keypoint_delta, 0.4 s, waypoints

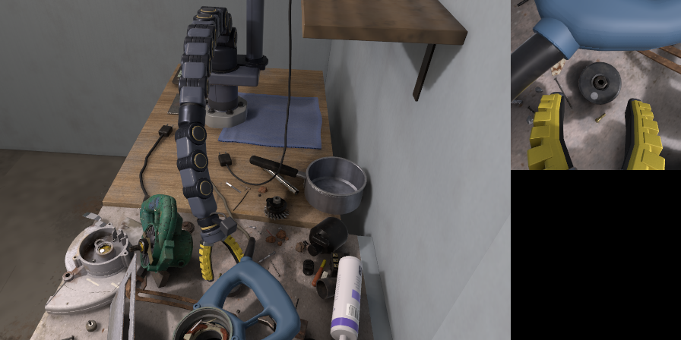R -55 681 502, 32 80 -50, -86 2 -51, 54. Camera 710, 1 64 77, 100 -2 0

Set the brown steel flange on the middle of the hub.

R472467619484504490481513520
